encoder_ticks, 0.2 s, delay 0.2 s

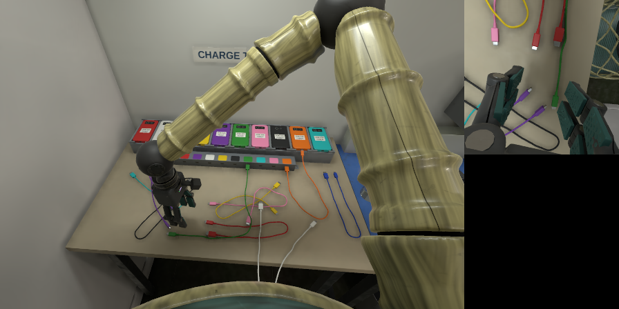R joints 115 13 56 121 -76 -61 31, 517 62 887, -5 -12 -99, -90 44 -1, 60. Torso joints 644. Base. Camera 130 -16 1496, 70 -14 -70, -19 -98 0
3357,2193,2683,3423,1179,1358,2406,60,644,0,0,2048

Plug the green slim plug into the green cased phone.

3343,2141,2692,3421,1164,1371,2396,60,644,0,0,2048
